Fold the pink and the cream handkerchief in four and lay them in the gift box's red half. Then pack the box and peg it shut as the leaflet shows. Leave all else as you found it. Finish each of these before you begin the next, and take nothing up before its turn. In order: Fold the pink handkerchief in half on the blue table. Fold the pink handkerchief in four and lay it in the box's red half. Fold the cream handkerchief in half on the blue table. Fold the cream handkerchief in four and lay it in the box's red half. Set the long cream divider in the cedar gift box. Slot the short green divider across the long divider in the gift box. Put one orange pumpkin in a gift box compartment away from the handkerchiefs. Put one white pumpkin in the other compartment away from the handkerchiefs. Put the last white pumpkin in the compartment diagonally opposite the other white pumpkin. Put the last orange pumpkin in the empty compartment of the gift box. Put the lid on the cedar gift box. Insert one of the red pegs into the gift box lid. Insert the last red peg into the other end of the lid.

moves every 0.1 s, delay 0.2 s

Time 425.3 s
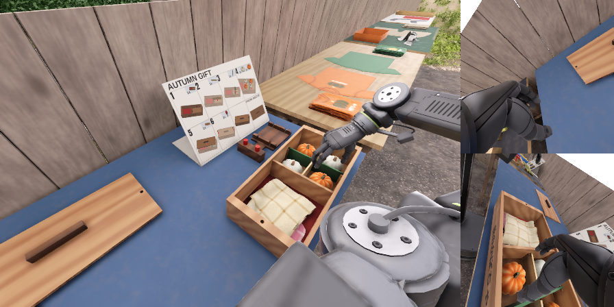C543 R573598343496600500401496485074t512496604i520582605m506582606r492534556l482533550e612542279 L376580199500600500589500455045t513489605i517433605m503432605r489432602l476430592e432556125 E460543

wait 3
Rt500499500i499502500m499501500r500500502
Rt500497500i498504500m499503500r500498515l501498509
Rt500495499i498506499m498505500r497518540l500504528
Rt500495499m498506500r496546544l496529540
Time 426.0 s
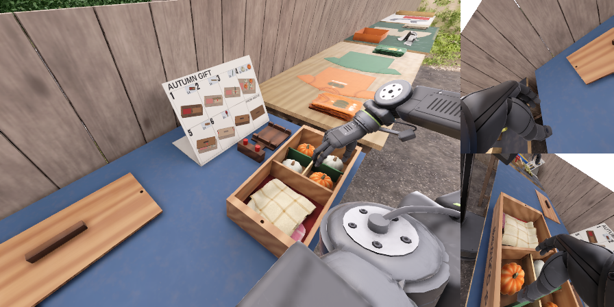C543 R573597343496600500401496485077t512495604i519585605m505583606r492532560l482532552e612542279 L376580199500600500589500455045t513489605i517433605m503432605r489432602l476430592e432556125 E460543

Rr497550531l493553527
Rr500537509l493547510
Rr501517499l498526497
Rr501511498l500510496
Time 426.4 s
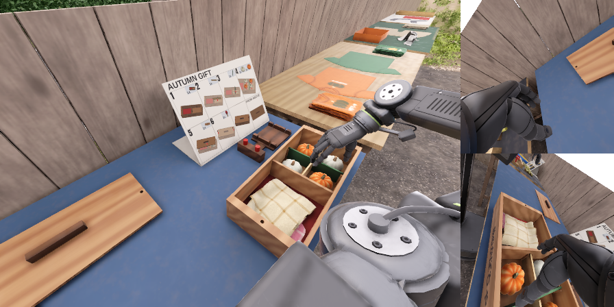C543 R573597343496600500401496485081t512490603i518589604m503589606r489580604l476576591e612542279 L376580199500600500589500455045t513489605i517433605m503432605r489432602l476430592e432556125 E460543

R499499500t500502501i500499501r500505499l501505497
R497498501t500506502i499496501m500498500r500502499
R493496503t500502501i500498501m500497500r500498500l500501500
R488494505t500504501i500497501m500498500
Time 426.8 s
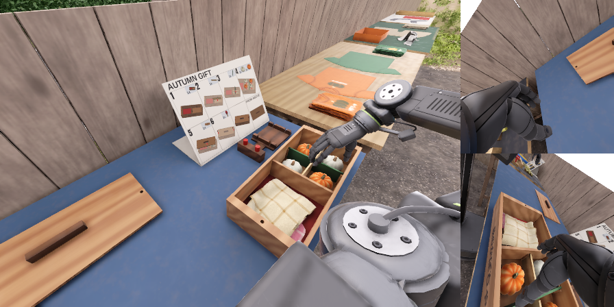C543 R573597343496600500401496485081t512492604i518587605m503589606r489588602l477586587e612542279 L376580199500600500589500455045t513489605i517433605m503432605r489432602l476430592e432556125 E460543

R482492507t500501500i500499500l500501500
R475490509500501500500t501500500m500501500r500498500l500498501
R468489510500503500500t500504501i500498500m500499500r500496500l500497501
R460488510500505500500t500501500m500497500r500498500l500498501
